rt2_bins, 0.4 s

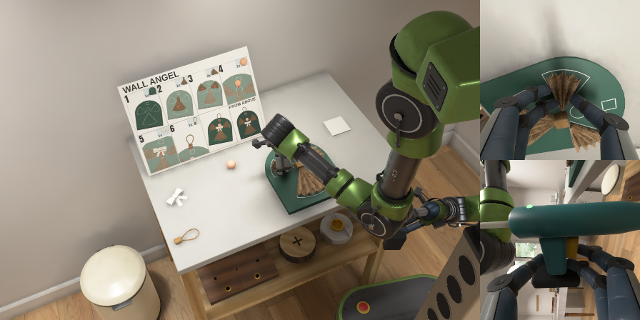R 134 138 45, -14 99 -4, 17 -2 -99, 35, tips 0 -29 146, 12 31 147, -12 15 147. L 417 384 36, -5 -8 -100, 98 -21 -4, 21, tips 0 23 145, 12 -21 146, -12 -9 147. Base. Camera -508 627 1234, 63 -7 -77, -18 -98 -5

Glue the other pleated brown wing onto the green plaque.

0 128 128 128 128 128 128 215 128 128 128 128 128 128 128 128 128 128 128 128 128 128 128 198 128 135 129 128 123 129 128 120 129 128 128 128
